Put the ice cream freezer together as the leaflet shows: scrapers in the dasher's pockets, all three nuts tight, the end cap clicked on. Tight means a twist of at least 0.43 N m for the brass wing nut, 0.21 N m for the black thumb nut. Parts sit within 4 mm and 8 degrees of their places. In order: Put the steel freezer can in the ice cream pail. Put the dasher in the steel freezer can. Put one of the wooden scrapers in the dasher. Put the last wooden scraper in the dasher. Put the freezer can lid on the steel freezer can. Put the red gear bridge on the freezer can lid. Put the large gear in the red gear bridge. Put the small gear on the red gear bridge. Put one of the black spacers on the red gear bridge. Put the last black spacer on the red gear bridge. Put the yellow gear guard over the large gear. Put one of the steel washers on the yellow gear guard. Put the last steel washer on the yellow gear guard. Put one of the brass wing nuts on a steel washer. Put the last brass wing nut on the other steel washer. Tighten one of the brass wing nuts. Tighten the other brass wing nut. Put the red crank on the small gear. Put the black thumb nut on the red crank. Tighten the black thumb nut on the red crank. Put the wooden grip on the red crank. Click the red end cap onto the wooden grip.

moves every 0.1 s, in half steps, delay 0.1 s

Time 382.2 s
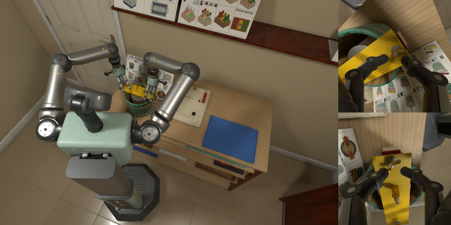C558 R485762460499599490486490402019t500481645i523602629m500517647r477602629e532666413 L426764481507599492435511576020t500520645i523398629m500482646r477397629e366679436

R498498496500392502500 L498500496500392500500e474510502
R498502496500396502500 L498502496500396500500
R498508496500394500500 L498508494500396500500e482518504
R498514498500392500500e488504512 L498514496500392498500e488510502
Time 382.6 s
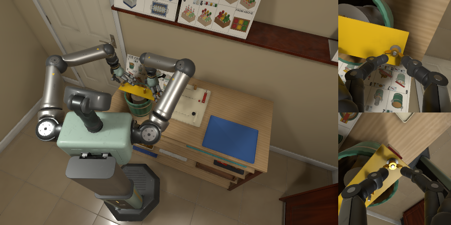C558 R485763459506599492562490422019t500481645i523602629m500517647r477602629e526661414 L426764481510600500401510505020t500520645i523398629m500482646r477397629e360682436

R498518498500396500500e498512510 L498516498500394498500e496506502
R500520496500402500500e506518508 L500520498500400498500e504506502
R500512496500434500500e508520508 L502514496500434498500e506504502
Le506504502
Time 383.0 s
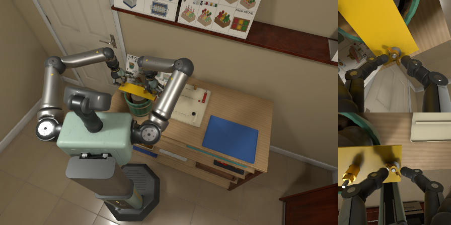C558 R485767459511599498598489486019t500481645i523602629m500517647r477602629e528665415 L426769481508599507424510435020t500520645i523398629m500482646r477397629e359682436

R500498498500496500500 L498498496500496500500
R498498498
hold
R498498498500506500500 L498498498500506500500
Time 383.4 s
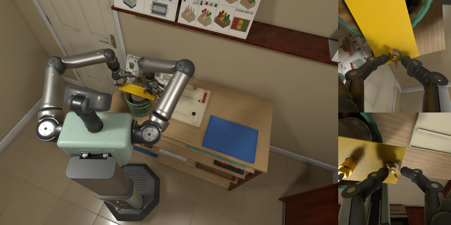C558 R485767460511599499599489491019t500481645i523602629m500517647r477602629e528665415 L426769481507599507428510432020t500520645i523398629m500482646r477397629e359683436

R498498498502544500500 L498498498500544500500e508476494
R498498498502588500500 L500498498500586500500
R498498498500606500500 L500496498502606500500
R500500496500608498500 L498498498500610500500
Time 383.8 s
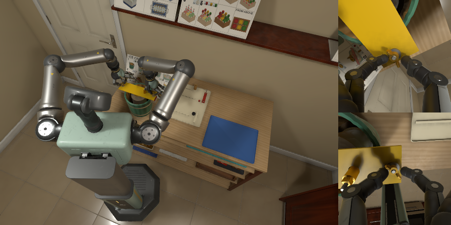C558 R485767460509599495586490449019t500481645i523602629m500517647r477602629e529668416 L426769481510599503406510469020t500520645i523398629m500482646r477397629e361678435

R500500498500608498500e510522506 L498498498500610500500
R502500498500612500500 L500498498500610500500m500501500
R502498498500612500500e514508494 L500498496502612500500
R502498498500612498500 L500498496502612500500
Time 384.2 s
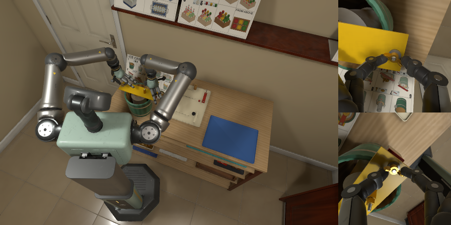C558 R485768460502599490519490402019t500481645i523602629m500517647r477602629e533672416 L426769481509599494414511549021t500520645i523398629m500481647r477397629e367673434

R500498496500612498500e522518494 L498498496502612502500m500501500e558474487
R500500496500612500500 L498498496500612502500m500501500
R500500496502612500500 L500498496500612500500
R500500494500612498500m500501500e526522488 L498500496502612500500e546492489
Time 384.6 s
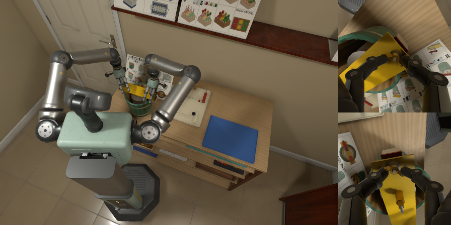C558 R485768460493599492439490421019t500481645i523602629m500518647r477602629e540677413 L426769481502599489481511598020t500520645i523398629m500483646r477397629e379667430

R498498496500612498500e518506488 L496498498502612500500e532508498
R496498496500612498500e514500486 L496498498502612500500t500499500e522522510
R498498496500612500500 L498500496500612500500e512526512
R498498496500610500500m500499500 L498500496500612500500e510516506
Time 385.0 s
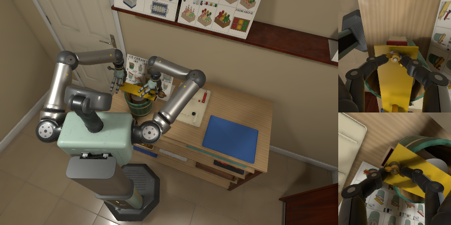C558 R485768460490599499401490494020t500481645i523602629m500518647r477602629e545678410 L426769481494599492561510579020t500520645i523398629m500483647r477397629e383670431

R496498498500612498500 L498500496502612502500e508504500
R496498498502606498500 L498498496502606502500t500498500e504498498
R498496498502536500500 L496496496500536500500
R498494498500446502500 L496496496500446500500m500499500
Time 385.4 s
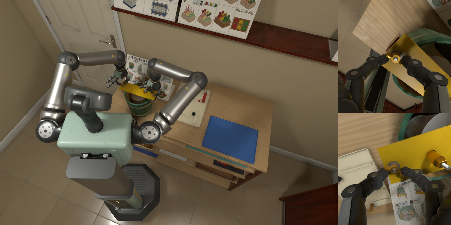C558 R485768459492599507423490563020t500481645i523602629m500518647r477602629e546680409 L426769481489599498598511515020t500520645i523398629m500483647r477397629e382670431

R498490500498400500500m500499499e490486504 L496492498500400500500
R498486500500390500500m500500499e480474506 L496486498500388498500
R496482498500388500500 L496484498500388498500t500500499e490516508
R496480496500388500500m500501500 L496482496498388498500t500501500e492502502
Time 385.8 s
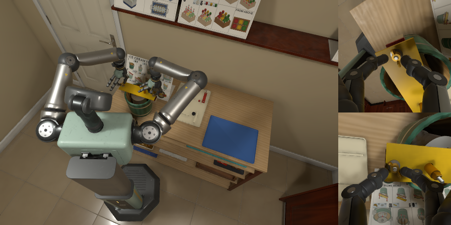C558 R485766460490599500401490496019t500481645i523602629m500517646r477602629e543676409 L426767481494599492562510578019t500519645i523398629m500482647r477397629e379674433

R498484496500392502500 L496484496498392500500t500501500e486506504
R498488498500392502500 L498488496500392500500e476514508
R498492500500394500500 L498494498500394500500e470514508
R496496498500392500500 L496498498500394498500
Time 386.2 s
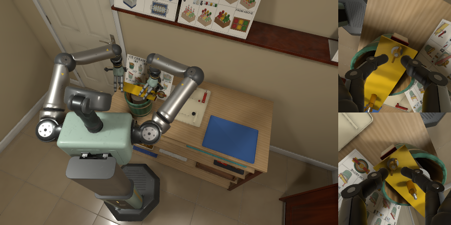C558 R485763459493599492437490423019t500481645i523602629m500518646r477602629e537670412 L427764480501599490484510598020t500519645i523398629m500482647r477397629e373675434

R494498498500394500500 L496498496500394498500
R496498496500392500500 L496500496498392500500
R498498496500392500500 L496500496498392500500e472514502
R498500496500396500500 L498500496500396498500e474504500
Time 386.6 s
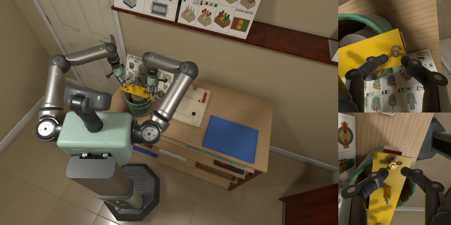C558 R485763460501599490513490401019t500481645i523602629m500518646r477602629e530665414 L426764481508599494417510555020t500519645i523398629m500482647r477397629e364680436

R500504496500396500500 L498502496500396500500
R498508498500398500500 L498508496500396500500e484518504
R498514498500394500500e490504508 L498516496500394498500e490512502
R498520498500392502500e502514508 L500520496500392498500e498504500
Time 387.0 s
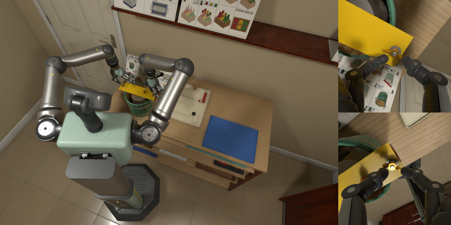C558 R485764460509599494580489441019t500481645i523602629m500518646r477602629e526662415 L426765481510599502403510479020t500519645i523398629m500482647r477397629e359682436

R500520496500422502500 L500520496500420500500e506510504
R500510496502500500500 L500510498500500500500
R500500498502576498500 L498502498500576500500
R498498498500606500500 L498496498500606500500
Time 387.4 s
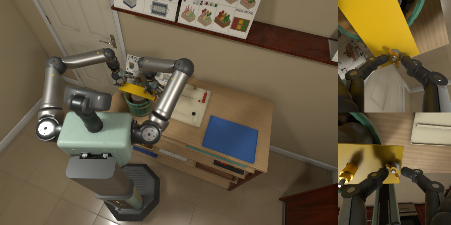C558 R485768459510599497592490463019t500481645i523602629m500518646r477602629e527665416 L426769481509600505411510455020t500519645i523398629m500482647r477397629e359682436

R498498498500610500500e508520508 L498498498500610500500e522478496
R500498498500610498500 L500498498500610500500
R502500498500610498500e516522502 L500498498502610500500m500501500
R502500498500612500500 L500498496502612500500
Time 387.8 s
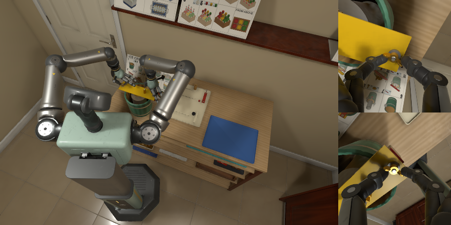C558 R485768460504599490534490406020t500481645i523602629m500518646r477602629e531670416 L426769481509599496407510536021t500520645i523398629m500481647r477397629e365677435

R502498496500612500500 L500498496500612500500m500502500e552474489
R502498496500614498500 L500498496500614500500
R502498496500612498500e528524492 L498498496502612500500
R500498496500612498500 L498498496502612500500
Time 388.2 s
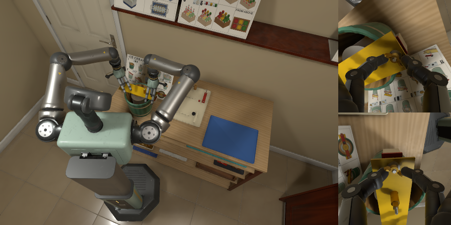C558 R485768460495599491451490413020t500481645i523602629m500518646r477602629e538675414 L426769481504599490467511594019t500520645i523398629m500483647r477397629e375671432

R498500496500610498500 L498498496502612502500
R498500496502612500500e524520488 L498498496502612502500t500499500e540498491
R498498496502614500500e518502484 L496498496500612500500m500499500e520518506
R496498496500612500500e510496488 L496500496500612500500e510522508
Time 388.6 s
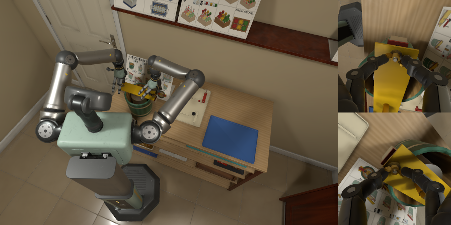C558 R485768460490599498403490479020t500481645i523602629m500519646r477602629e544679410 L426769481495599491548510587020t500520645i523398629m500483647r477397629e382669431

R496498496500612498500m500499500 L496500498500612500500e510510502
R498498498500610498500 L496500496500610500500e506500498
R498498498500602500500m500499500 L498498496502602500500
R498498498502562500500m500498500 L498498496502562500500t500497499
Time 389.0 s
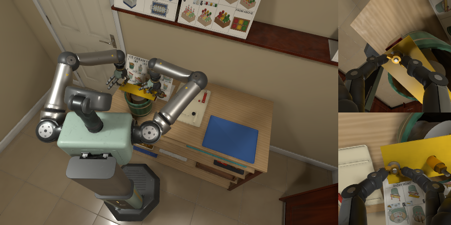C558 R485768460492599506420490559020t500480645i523602629m500518646r477602629e546680409 L426769481490599497597510522021t500521645i523398629m500482647r477397629e383668430

hold
L498498496500502500500
R498498498
R498498498500490500500 L498498496500488500500t500497499
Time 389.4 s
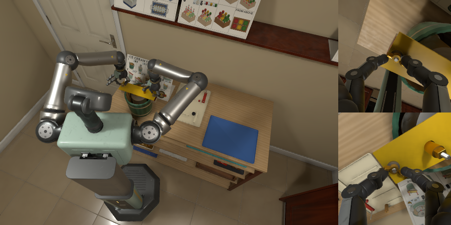C558 R485768460493599508431489572019t500480645i523602629m500517647r477602629e546680409 L426769481490599499599510504020t500520645i523398629m500482647r477397629e383667429

R498496498500448500500 L498496496500448500500
R498494498498408500500e492488504 L496494498500408500500
R498488498498390500500m500501500 L496490498500390498500
R496484498500388502500m500501500 L496486498500386498500t500501500
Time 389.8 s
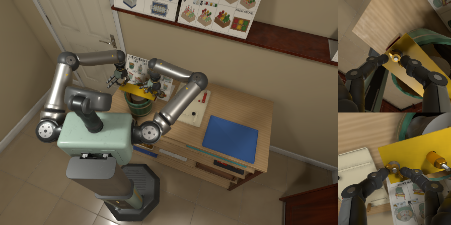C558 R485767460491599504410490542019t500480645i523602629m500517647r477602629e545679409 L426768481490599496591511540018t500518644i523398629m500482647r477397629e383670431

R496482498500388502500e478476508 L496484498498388500500e490522510
R498482498500388500500e468468512 L496482496498388500500e490506504
R496484498500390500500e464470514 L496486494500390500500e478508506
R496488496500388500500e462474516 L496490496500388500500e468520510
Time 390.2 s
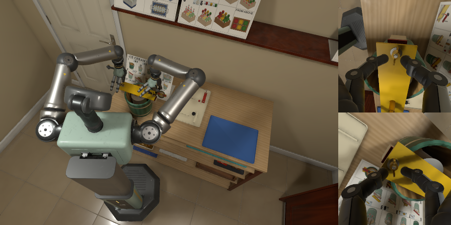C558 R485764460490599496409490460019t500480645i523602629m500518647r477602629e541674410 L426765481497599490529511595019t500519644i523398629m500482647r477397629e378674433

R496492498500392500500e462476516 L496494498498392498500e466524512
R498498500500392500500e460476517 L496496498498392498500e466516506
R498498498500390502500 L498500496500390500500
R498498496500388502500 L498498496500390500500
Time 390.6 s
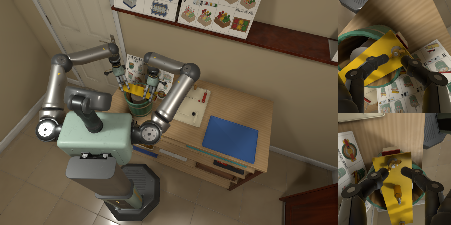C558 R485763460498599490480490403020t500480645i523602629m500518647r477602629e532667413 L426764481506599491440511579019t500519644i523398629m500482647r477397629e367678436

R496498496500392500500e462472508 L498500496500394498500e468524506
R496502496500396500500 L498500496500396498500e478506502
R498504498500398500500e476488508 L498506496500396500500
R500512498500396500500e490504510 L498512496500394500500e486518504
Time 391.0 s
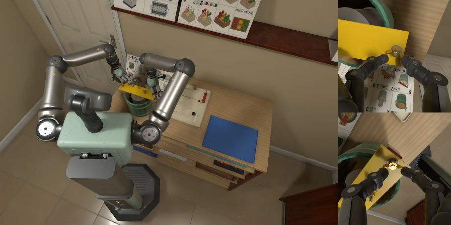C558 R485763460506599491557490418020t500480645i523602629m500518647r477602629e526662414 L426764481510599499401510511019t500519644i523398629m500482647r477397629e361681436

R500518496500394500500e496510510 L500518496500394498500e492512502
R500522496500392502500e504514508 L500520498500394498500e500508502
R498514498500452502500e504516508 L498514496500452500500e504504502
R498506498500540500500 L498506496500538500500e506492498
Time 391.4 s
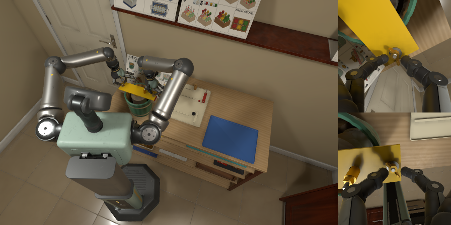C558 R485767460510599497596490475020t500480645i523602629m500518647r477602629e527663415 L426768481509599506417510445019t500519644i523398629m500482647r477397629e359683437

R498500498500596498500 L498500498500596500500
R498498498500612498500e506518508 L498498498500612500500
R498498498502612498500 L498498500500612500500
R502498498502610498500 L500498498500612500500
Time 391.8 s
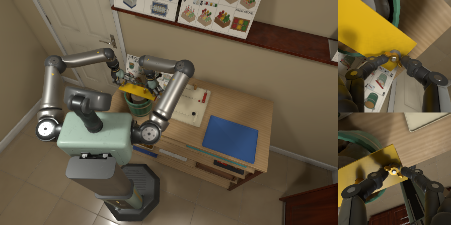C558 R485768460506599492561489422020t500480645i523602629m500518647r477602629e529669416 L426769481510599499401510505020t500519645i523398629m500482647r477397629e362679436

R502498496500610500500e522524500 L500498496500610500500e542474491
R502498496500612500500 L500498496502612500500t500500501
R500498496500612498500 L500498496502612500500
R500498496500612498500 L498498496500612500500
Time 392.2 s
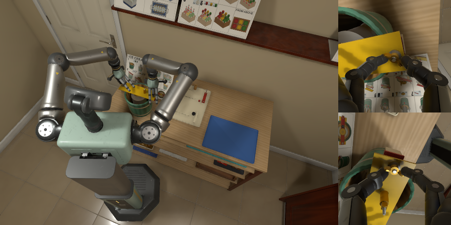C558 R485768460498599490482490402020t500480645i523602629m500518647r477602629e536674415 L426769481507599492439511578020t500520645i523398629m500482647r477397629e371673433

R500498496500612498500e528524490 L498498496500612502500
R500498496500612498500e524510486 L498498496502610500500m500501500
R498498496500612498500e518500484 L498498496502610500500e540490489
R498498496502612498500 L496498496502612500500t500499499e528510502
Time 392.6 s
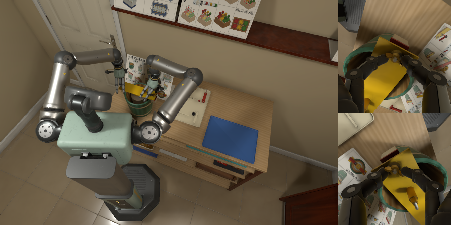C558 R485768460491599494414490450020t500480645i523602629m500518647r477602629e542677412 L426769481498599489519511598020t500520646i523398629m500482647r477397629e381668430

R498498496502610500500m500499500 L496498496500612500500e516520508
R496500496500610500500 L498500496500612500500e512516506
R496498498500612500500 L498500496502612500500e508504500
R498498498500610498500e500502500 L498498496502610500500t500498499e504496498
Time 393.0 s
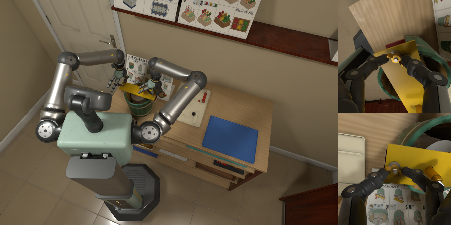C558 R485768460490599503406490532020t500480645i523602629m500518647r477602629e546680409 L426769481491599494586510550020t500520645i523398629m500483647r477397629e383670431

R498498498500554498500m500499500 L498496496500554500500m500500499
R498494498500462500500e494490502 L496496496500462500500
R498492498500404502500 L496492498500404500500m500499500
R498486498500390502500e486482504 L498486498500390500500
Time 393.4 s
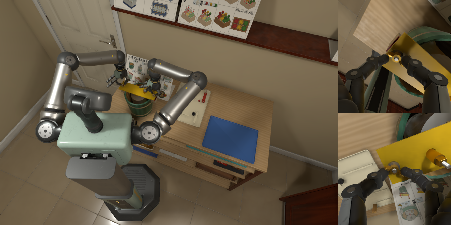C558 R485767460491599504410490541019t500480645i523602629m500517647r477602629e545678409 L426769480491599496591510541019t500520645i523398629m500483646r477397629e382672432

R498482498500388500500m500501500e478476508 L498484498500388500500e494518508
R496480498500388500500e472474512 L496482496500388500500t500500501e488508504
R494484498500388502500e466472514 L496482496500388498500e480508506
R496488498500390502500 L496488496498390498500e472518510
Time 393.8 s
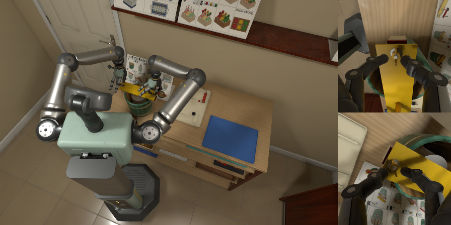C558 R485764460490599496409490459020t500480645i523602629m500518647r477602629e540672410 L426765481497599490529510595019t500519645i523398629m500482646r477397629e377674433

R498490498500388500500 L496494498498388498500e466520510
R498494498500390500500 L496498498500390500500e468512506
R496498498500392500500 L496498496500392500500
R496498498500390500500 L498498494500390498500
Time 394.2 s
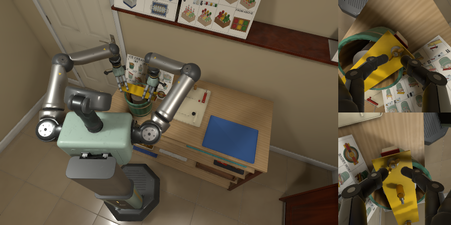C558 R485763460497599490471489405020t500480645i523602629m500518647r477602629e533666413 L426764481505599491448510585019t500519645i523398629m500482646r477397629e368678435

R498498496500394500500 L496500496498394498500
R498500496500396502500 L496500498498396500500e478512502
R498502498500398502500e480494508 L498502496500398500500
R498508498500396500500 L500508496500396500500e482514502
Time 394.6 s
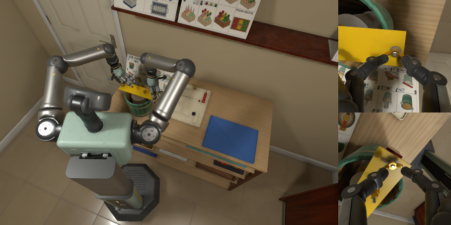C558 R485763460505599491549490413020t500480645i523602629m500518647r477602629e527663414 L426764481510599498403510521019t500519645i523398629m500482646r477397629e361681436

R498516496500394500500e488504510 L500516496500394500500e492510502
R498518496500394500500e500512508 L498518496500394498500e498504504
R500520496500406502500 L500518498500404498500e504502502
R500510498500444502500 L500510496500444500500e508502502
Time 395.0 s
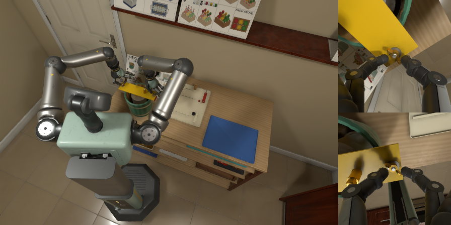C558 R485767460510599497596489475020t500480645i523602629m500518647r477602629e527663415 L426768481509599506418510444019t500519645i523398629m500482646r477397629e359682437

L500502496500482500500e508504502
hold
hold
hold
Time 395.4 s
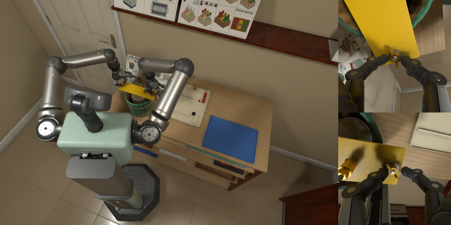C558 R485768460510599499599490490020t500480645i523602629m500518647r477602629e527663415 L426769481507599507428510432019t500519645i523398629m500482646r477397629e360683437

R498498498500508500500 L498498498500508500500e504494498
R498498498502548498500 L498498498500548500500e506474492
R498498498502590498500 L500498498502590500500
R500500496500604500500 L498498498502606500500
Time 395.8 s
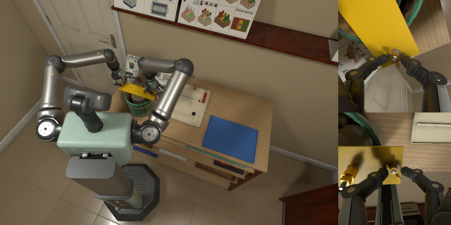C558 R485768460510599496589490456020t500480645i523602629m500518647r477602629e527665416 L426769481509599504408510462019t500519645i523398629m500482646r477397629e360678435

R500500498500606500500 L498498498500606500500
R500500498500608498500 L500498498500608500500
R502500498500610498500e516522502 L500498498500610500500t500500499
R502498498500610498500m500499500 L500498496500612500500m500501500
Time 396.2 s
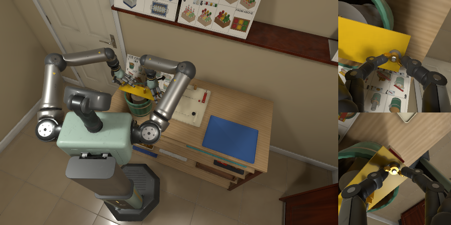C558 R485768460503599490528490405020t500481645i523602629m500518647r477602629e531671416 L426769481510599495410511541020t500519645i523398629m500482647r477397629e365675434

R500498496500612498500 L500498496502614500500e554474489
R502500496500614500500 L500498496502612500500
R502498496502612500500e528522490 L500498496502610502500
R500498496500610498500e520504486 L498498496502612502500
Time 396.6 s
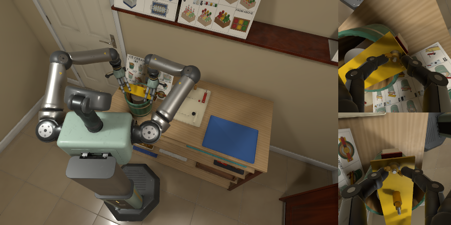C558 R485768460494599491445490417020t500481645i523602629m500518647r477602629e538676414 L427769481503599490473511596020t500520645i523398629m500483647r477397629e377668431

R498498496500610498500 L498498496502610500500e546492489
R498498496500610498500 L498498496500610500500e528514502
R498498496500612498500 L498498498500612500500t500499500e518524510
R498498496502612498500 L498500496500612500500e510524510
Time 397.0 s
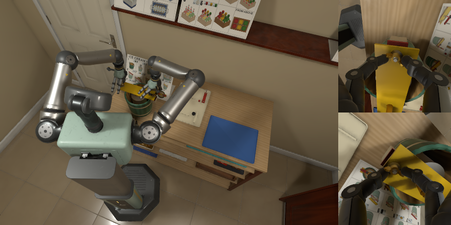C558 R485768460490599498402490486020t500481645i523602629m500518647r477602629e543679411 L426769481495599491554511583020t500520645i523398629m500482647r477397629e383669430

R498500496502612500500 L498500496502612500500e508516506
R498498496502614500500e506504496 L496498496502614502500t500498500e506504500
R498498498500602500500e494486500 L496498496502602502500e502500500
R496496498500524500500m500499499 L498498496500524500500
